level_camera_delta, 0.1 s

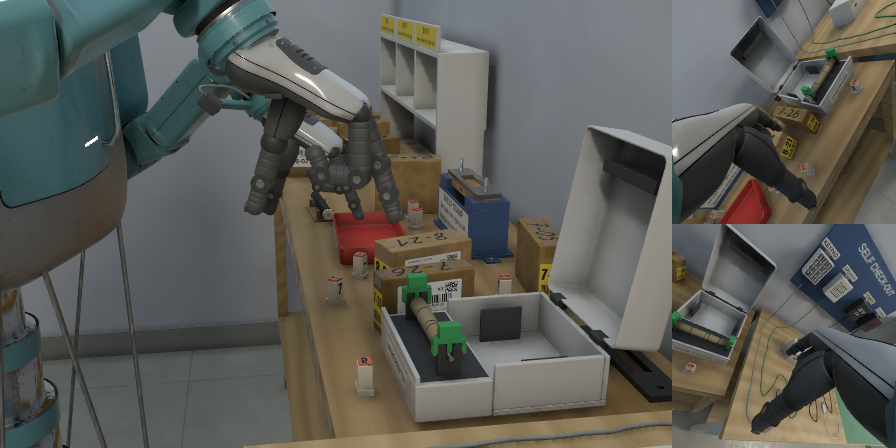R -13 175 602, 0 100 0, 97 0 -24, 72, tips 15 -12 123, 16 105 124, 6 44 74. L -32 279 944, 0 100 0, -97 0 24, 72, tips 15 12 123, 16 -105 124, 6 -44 74. Base. Camera 422, 0 30 95, 100 2 0

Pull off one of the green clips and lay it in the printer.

R499500500500500500501t500500500i500500500m500500500 L499500500500500500501t500500500i500500500m500500500 B539503509
